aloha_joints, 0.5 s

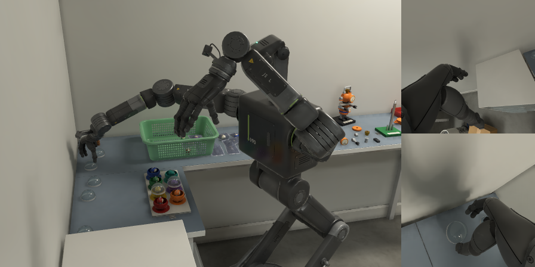R joints 96 58 -118 54 -112 61 -95, 536 -646 54, 0 0 -100, 25 -97 0, 68, tips 15 5 124, 24 88 125, 6 88 125, -10 40 66, -22 39 59. L joints 128 37 -73 81 86 -105 44, 484 197 517, 0 0 -100, -100 0 0, 96, tips 15 12 123, 21 -106 124, 4 -106 125, -13 -107 122, -28 -104 102. Torso joints 273. Base. Camera 1013 1034 952, -49 -76 -42, -84 54 0
[2.242, 0.640, -1.276, 1.422, 1.505, -1.839, 0.772, 1.00, 0.015, 0.012, 0.123, 0.021, -0.106, 0.124, 0.004, -0.106, 0.125, -0.013, -0.107, 0.122, -0.028, -0.104, 0.102, 1.672, 1.019, -2.065, 0.951, -1.963, 1.065, -1.651, 0.71, 0.015, 0.005, 0.124, 0.024, 0.088, 0.125, 0.006, 0.088, 0.125, -0.010, 0.040, 0.066, -0.022, 0.039, 0.059, 0.273, 0.000, 0.000, 0.000]

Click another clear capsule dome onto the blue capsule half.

[2.242, 0.639, -1.276, 1.421, 1.505, -1.839, 0.772, 1.00, 0.015, 0.012, 0.123, 0.021, -0.106, 0.124, 0.004, -0.106, 0.125, -0.013, -0.107, 0.122, -0.028, -0.104, 0.102, 1.603, 0.992, -2.064, 0.914, -1.960, 1.014, -1.623, 0.59, 0.015, 0.011, 0.124, 0.024, 0.082, 0.125, 0.006, 0.083, 0.125, -0.010, 0.040, 0.065, -0.021, 0.039, 0.059, 0.273, 0.000, 0.000, 0.000]
